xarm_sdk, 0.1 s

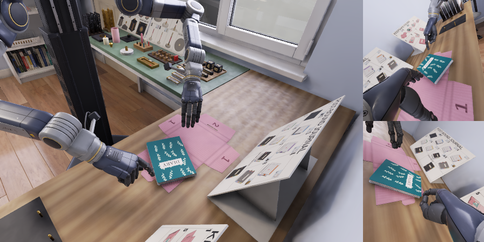R 559 -140 797, 7 7 -99, 72 69 11, 0, tips 33 78 94, 29 110 121, 6 40 64, -10 38 59, -22 38 55. L 484 167 823, 12 -13 -98, -66 73 -17, 96, tips 15 11 123, 21 -106 124, 4 -105 125, -12 -105 122, -28 -99 105. Base. Camera 899 -300 1324, -52 56 -64, 70 71 5
right.set_servo_cartesian([558.9, -139.7, 797.2, 174.0, -0.2, 133.7])
right.set_gripper_position(0)
right.move_thumb(33.0, 78.1, 94.5)
right.move_index(29.1, 110.0, 121.3)
right.move_middle(5.6, 39.9, 64.2)
right.move_ring(-9.8, 37.5, 58.9)
right.move_little(-22.0, 37.6, 54.7)
left.set_servo_cartesian([483.5, 167.4, 823.3, -169.9, 0.0, -138.2])
left.set_gripper_position(850)
left.move_thumb(15.1, 11.1, 123.2)
left.move_index(21.2, -106.3, 124.0)
left.move_middle(4.4, -104.8, 125.3)
left.move_ring(-12.2, -105.1, 121.6)
left.move_little(-27.9, -98.6, 105.4)
base.move(0.0, 0.0, 0.0)

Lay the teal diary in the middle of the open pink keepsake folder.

right.move_thumb(32.8, 78.2, 95.2)
right.move_index(29.4, 109.9, 121.3)
right.move_middle(5.6, 39.8, 64.9)
right.move_ring(-9.9, 37.0, 59.1)
right.move_little(-21.4, 36.8, 55.2)
left.set_servo_cartesian([483.5, 167.6, 823.2, -169.9, 0.0, -138.2])
left.move_thumb(14.8, 12.0, 122.9)
left.move_index(21.1, -106.2, 124.1)
left.move_middle(4.4, -106.7, 125.0)
left.move_ring(-12.4, -106.5, 121.1)
left.move_little(-28.3, -104.2, 102.1)
base.move(-0.2, -0.2, 0.0)
